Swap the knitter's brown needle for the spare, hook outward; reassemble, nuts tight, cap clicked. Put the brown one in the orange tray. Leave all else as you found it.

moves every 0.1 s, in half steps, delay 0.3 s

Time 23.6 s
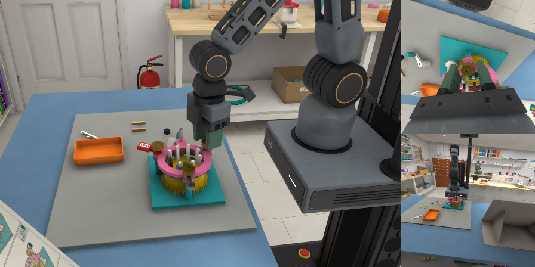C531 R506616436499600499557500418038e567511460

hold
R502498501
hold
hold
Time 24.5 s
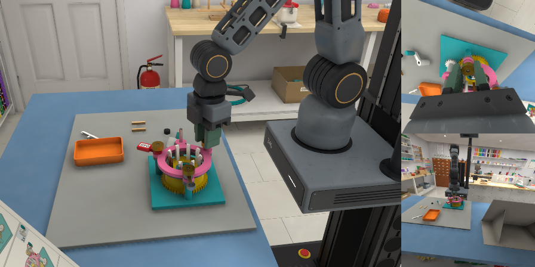C531 R506616436500600500574500433025e567511460

R500498500501374498500
R500498500498374499500
R500498500498376499500
R500498500500376500500
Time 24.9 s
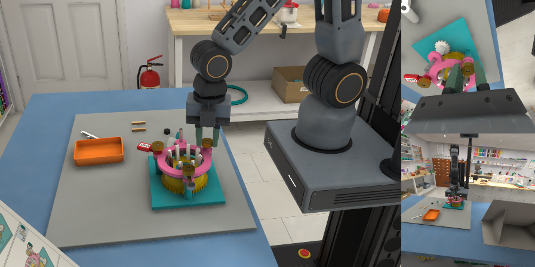C531 R507616436499600500599501516025e567511460

R500498500500376500500
R500498500500376500500
R500498500500376500500
R500498500500376500500
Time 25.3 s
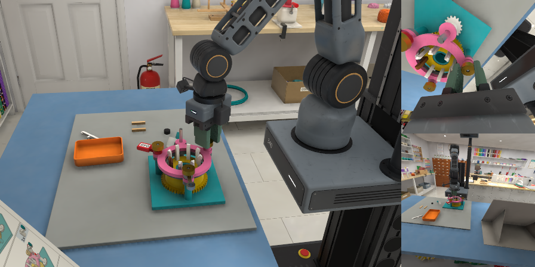C531 R507616436500600500549501587025e567511460

R500498500500374500500
R500498500500374500500
R500498500500376500500
R500498500501376498500
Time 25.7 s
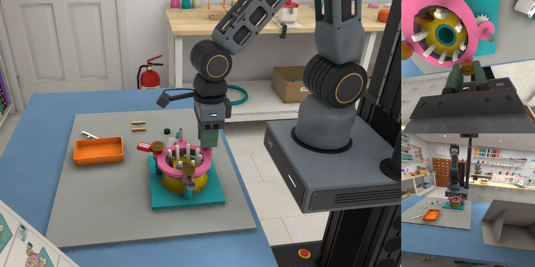C531 R507616436499600500462500593025e567511460

R500498500501376498500
R500498500500374500500
R500498500498376499500
R500498500499376497500
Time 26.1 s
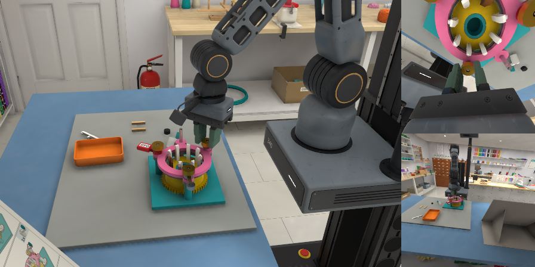C531 R507616436499600500404500528025e567511460

R500498500500376500500
R500498500500376500500
R500498500500374500500
R500498500500374500500
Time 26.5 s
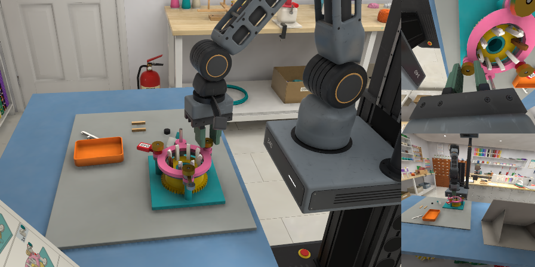C531 R506616436500600499412500452025e567511460

R500498500500384500510
R502500501500426500508
R502500501500470500500
hold
